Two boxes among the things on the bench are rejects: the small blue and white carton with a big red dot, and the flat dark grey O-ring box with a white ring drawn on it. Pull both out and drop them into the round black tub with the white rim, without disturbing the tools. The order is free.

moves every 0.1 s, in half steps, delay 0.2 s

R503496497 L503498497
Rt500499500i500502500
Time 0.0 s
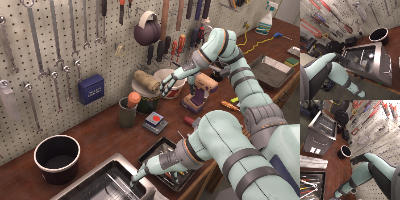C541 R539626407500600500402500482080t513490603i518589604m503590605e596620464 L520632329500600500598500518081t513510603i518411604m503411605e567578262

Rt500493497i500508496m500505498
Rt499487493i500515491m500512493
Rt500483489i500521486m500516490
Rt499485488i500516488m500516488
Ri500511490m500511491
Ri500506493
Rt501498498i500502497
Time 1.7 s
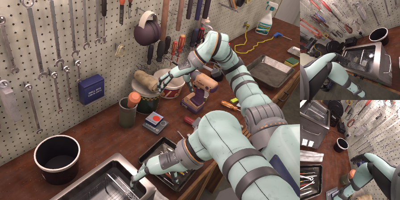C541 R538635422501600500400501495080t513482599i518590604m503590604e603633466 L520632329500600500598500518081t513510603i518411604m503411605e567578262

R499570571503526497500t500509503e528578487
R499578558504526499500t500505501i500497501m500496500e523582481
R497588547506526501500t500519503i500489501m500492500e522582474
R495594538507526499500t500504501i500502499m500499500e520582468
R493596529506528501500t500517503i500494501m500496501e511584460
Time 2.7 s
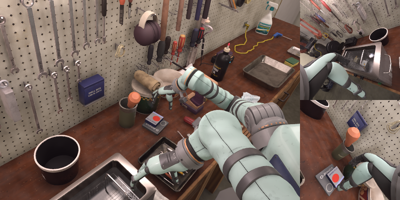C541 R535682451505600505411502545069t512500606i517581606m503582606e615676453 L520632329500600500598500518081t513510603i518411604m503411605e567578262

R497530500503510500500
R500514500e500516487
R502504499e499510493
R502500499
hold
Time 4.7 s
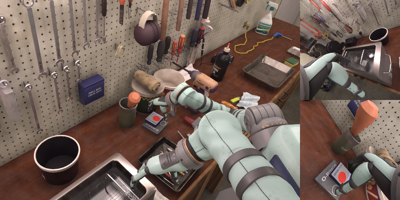C541 R532698454505600507417500556076t512495605i517584605m503583605e616686444 L520632329500600500598500518081t513510603i518411604m503411605e567578262

R497536503
R502526499
R503514497t500502500i500498500m500498500
R503508497t500508500i500492500m500492500
R502504499t500512500i500488500m500488500
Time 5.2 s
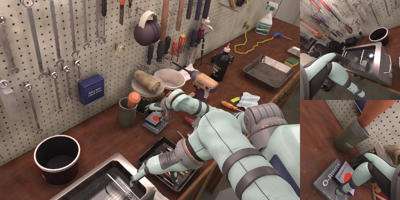C541 R529708456504600507418500557076t512495605i517583605m503583605e617688441 L520632329500600500598500518081t513510603i518411604m503411605e567578262

Rt500511500i500489500m500488500
Rt500504500i501500500m500497500
Rt500503500i500499500
R503496497t500508500i500496500m500499500
Rt500510500i500493500m500497500
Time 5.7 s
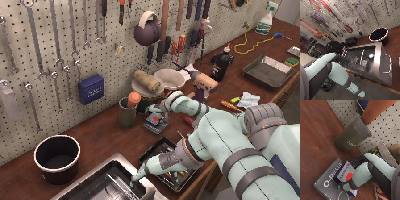C541 R529709456504600507418500557058t513504605i518574605m503574605e617689441 L520632329500600500598500518081t513510603i518411604m503411605e567578262

Ri500494500
Rt501511500i500492500m500494500
R502488499
R502476496m500495499
R504464483499498498500
R505454465499496498500
R504462436496494498500
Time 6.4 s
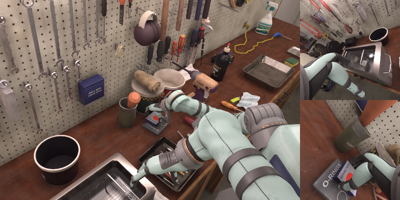C541 R529706456504600507418500557055t513505605i518573605m503573605e616688442 L520632329500600500598500518081t513510603i518411604m503411605e567578262

R507478411495492497500
R498488400495490497500
R486492399495490497500
R463486409493492498500
R440478422494492499500
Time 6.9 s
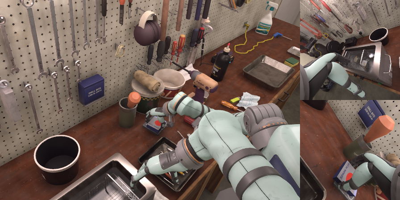C541 R530700438506600504414503551055t513505605i518573605m503573605e611690441 L520632329500600500598500518081t513510603i518411604m503411605e567578262

R425472435498494501500e396502472
R417466447500494503500t499512500e395496468
R413462455
R413462461500496503500
R412464464501496504500
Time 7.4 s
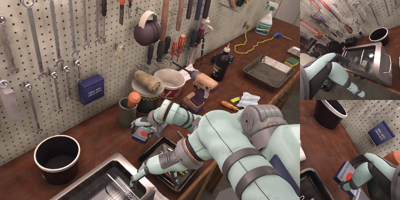C541 R512695418506600502411505545055t513505605i518573605m503573605e586691434 L520632329500600500598500518081t513510603i518411604m503411605e567578263

R412466464501496504500
R410468461501496504500
R410472458503496503500
R410476455503498503500
R410478455501498504500
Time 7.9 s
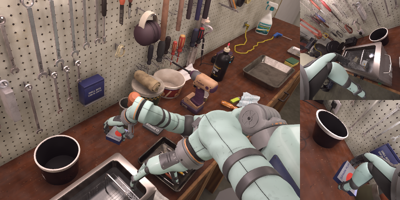C541 R484686406505600504409503542055t512505605i518573605m503573605e557680423 L520632329500600500598500518081t513510603i518411604m503411605e567578263

R412478454502496506500
R412480451504496505500
R414484450t501511500
R417486450503498503500
R428488454
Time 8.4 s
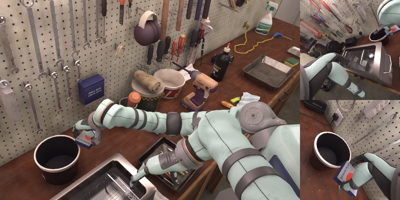C541 R461681395504600506408501540055t512505605i518573605m503573605e542668413 L520632329500600500598500518081t513510603i518411604m503411605e567578263

R442490462503498503500
R460494474
R477494485
R492496494
hold
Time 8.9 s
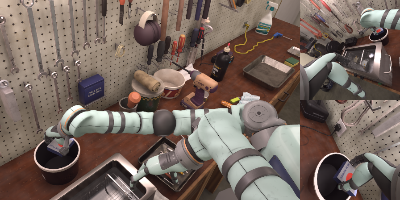C541 R443679384503600508408500539055t512505605i518573605m503573605e531652397 L520632329500600500598500518081t513510603i518411604m503411605e567577263

hold
hold
hold
R503496497
R503500497
R505508496
